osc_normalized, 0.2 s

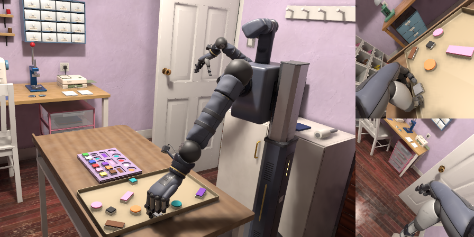R 540 -183 313, 0 0 -100, 100 0 0, 96, tips 15 -12 123, 21 106 124, 4 106 125, -13 107 122, -28 104 102. L -61 772 25, 0 0 -100, -12 -99 0, 20, tips 15 -22 124, 16 -72 125, 7 -44 74, -10 -40 66, -21 -40 59. Camera -648 1389 616, 63 -72 -30, -74 -67 8

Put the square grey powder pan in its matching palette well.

[0.000, 0.000, 0.000, 0.000, 0.000, 0.000, -1.00, 0.000, 0.000, 0.000, 0.000, 0.000, 0.000, 0.000, 0.000, 0.000, 0.000, 0.000, 0.000, 0.000, 0.000, 0.000, -0.001, -0.002, -0.009, 0.000, 0.000, 0.000, 0.57, 0.000, 0.000, 0.000, 0.000, 0.000, 0.000, 0.000, 0.000, 0.000, 0.000, 0.000, 0.000, 0.000, 0.000, 0.000]
